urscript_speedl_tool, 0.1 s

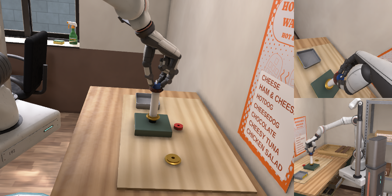R 65 295 859, -1 100 1, 90 1 43, 20, tips 21 45 176, 34 85 178, 9 86 177, -14 59 80, -31 59 72. Camera 1321, 4 39 92, 100 -9 0

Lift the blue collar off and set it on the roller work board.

speedl(in_tool([0.001, -0.003, -0.025, 0.00, 0.00, 0.00]), a=5)
rq_move(246)
set_thumb([0.000, 0.000, 0.000])
set_index([0.000, 0.000, 0.000])
set_middle([0.000, 0.000, 0.000])
set_ring([0.000, 0.000, 0.000])
set_little([0.000, 0.000, 0.000])
